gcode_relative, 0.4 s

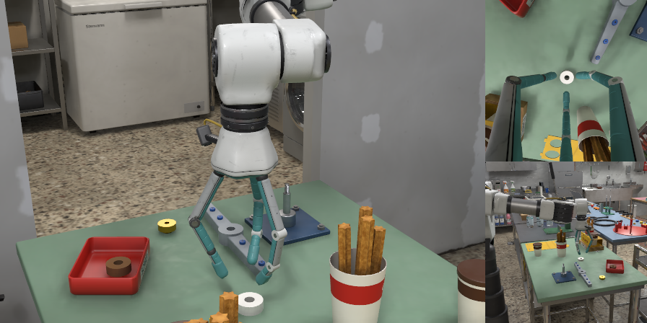R 558 99 63, 1 -1 -100, -100 8 -1, 47, tips 0 -30 200, 26 15 200, -26 15 200. Base. Camera 784 868 522, -26 -90 -36, -96 28 -1

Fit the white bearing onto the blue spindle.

G91 G1 X-2.9 Y2.3 Z-14.2 A0.1 B0.4 C0.3 S46.7
